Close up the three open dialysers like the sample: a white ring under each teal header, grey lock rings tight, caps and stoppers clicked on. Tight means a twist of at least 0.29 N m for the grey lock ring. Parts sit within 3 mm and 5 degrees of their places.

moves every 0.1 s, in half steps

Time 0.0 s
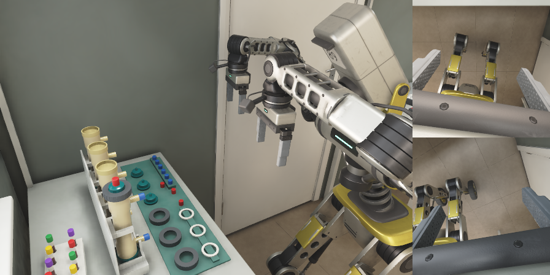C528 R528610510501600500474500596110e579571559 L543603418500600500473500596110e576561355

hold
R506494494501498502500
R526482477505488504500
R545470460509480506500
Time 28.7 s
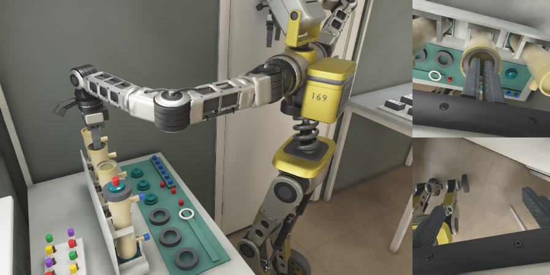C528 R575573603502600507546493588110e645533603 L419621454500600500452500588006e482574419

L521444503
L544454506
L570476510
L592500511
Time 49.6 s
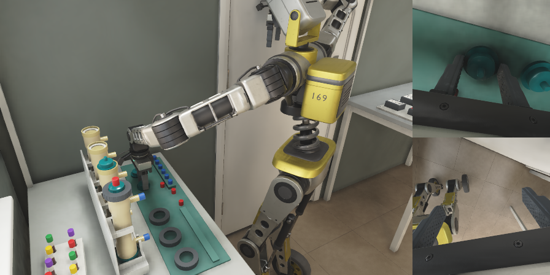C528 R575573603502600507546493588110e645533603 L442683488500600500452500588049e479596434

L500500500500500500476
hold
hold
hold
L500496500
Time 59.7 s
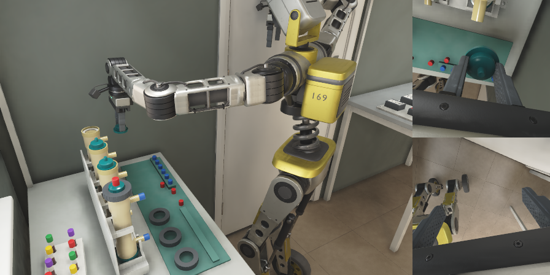C528 R575573603502600507546493588110e645533603 L425624495493600497453500588036e473577441

L449418452498498504500
L435438446496498505500
L425462445496500505500
L432484453
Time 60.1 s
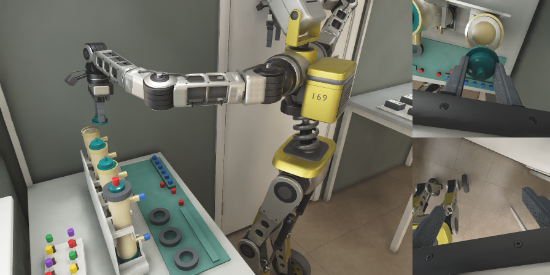C528 R575573603502600507546493588110e645533603 L411612484491599495452500588036e472571443

L448498466498500504500
L468502480
L487502491
hold
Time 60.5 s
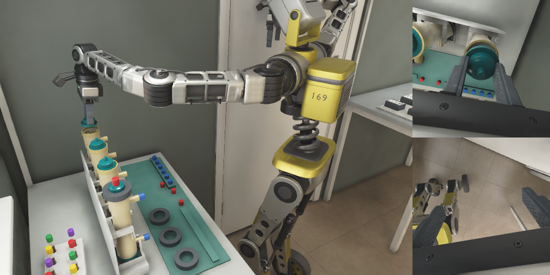C528 R575573603502600507546493588110e645533603 L405612480490599494452500588036e471570446

hold
L497514499
L493526497
L494528499
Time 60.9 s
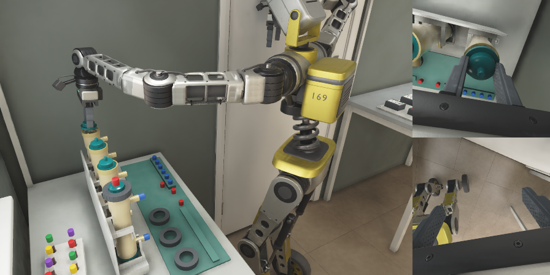C528 R575573603502600507546493588110e645533603 L404616480490599494452501588036e471571446

L498520501501500502500
L504510502
L507504503
L506502501502500499500
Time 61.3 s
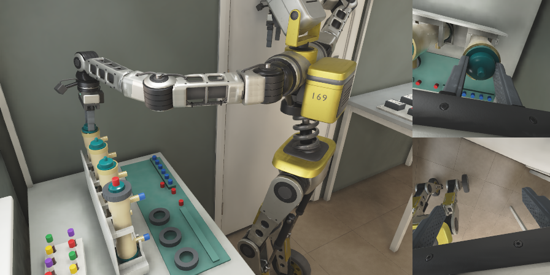C528 R575573603502600507546493588110e645533603 L405618480489599494452500588036e471572445

L503504501502500496500
L497506499504500491500
L496506500506500487500
L496504498507500489500
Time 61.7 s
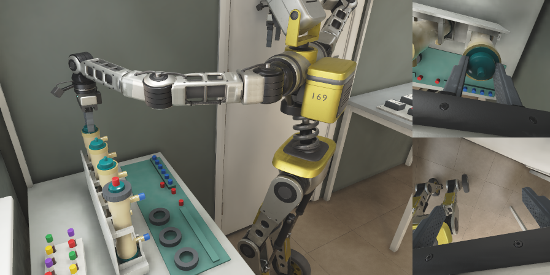C528 R575573603502600507546493588110e645533603 L405619480495600497452500588036e471572448

L497504499505500490500
L497504499503500493500
hold
hold
hold
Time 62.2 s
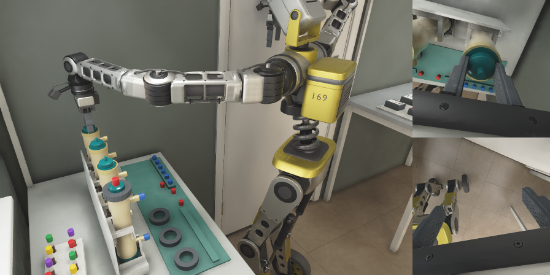C528 R575573603502600507546493588110e645533603 L404619480500600500452500588036e470572452

hold
L499504498500500500513
hold
L500502500
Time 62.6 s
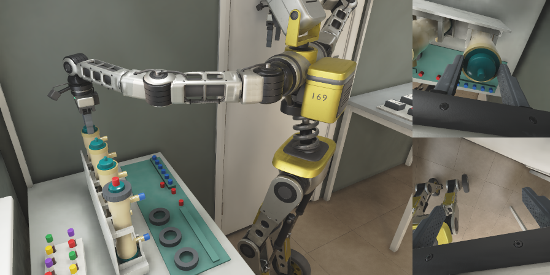C528 R575573603502600507546493588110e645533603 L404620480500600500452500588049e470572452

hold
L500490500
L500472500
L509452499500494500500
L522438498500484500500
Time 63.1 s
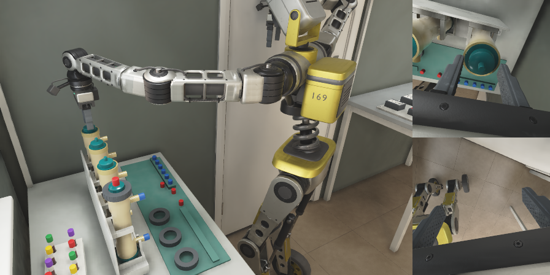C528 R575573603502600507546493588110e645533603 L405616480500600500452500587049e470570451

L542444495501468502500
L564462493503450501500
L582476491504436500500
L598478490507422500500
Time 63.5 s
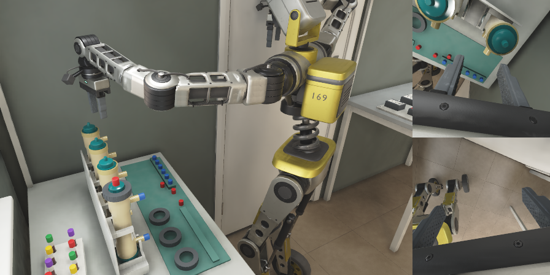C528 R575573603502600507546493588110e645533603 L417605479499600502425498566049e474570436

L611478489507412500535
L619482487508408497500e548498411
L621484483510406496500
L620496469508412495500
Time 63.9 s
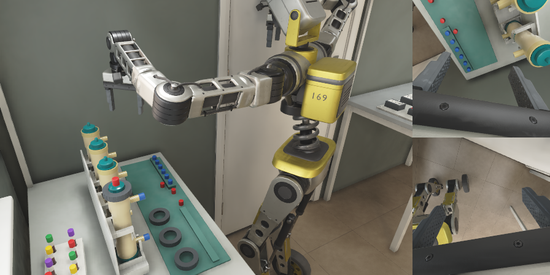C528 R575573603502600507546493588110e645533603 L442601476495600506400495506084e483570417

L616510455506420494500
L603530438500436493500
L588544426499452494500
L570558416499470494500
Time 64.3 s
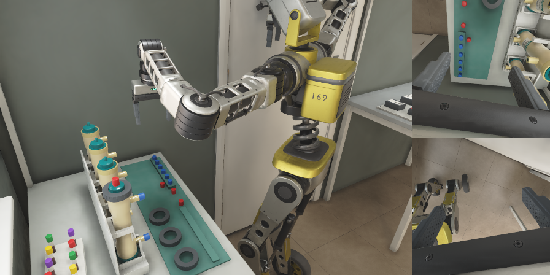C528 R575573603502600507546493588110e645533603 L461605466495600505407498462084e500570400

L554568409499484494500
L542574405497494495500e606494447
L536574407
L534574408497500499500
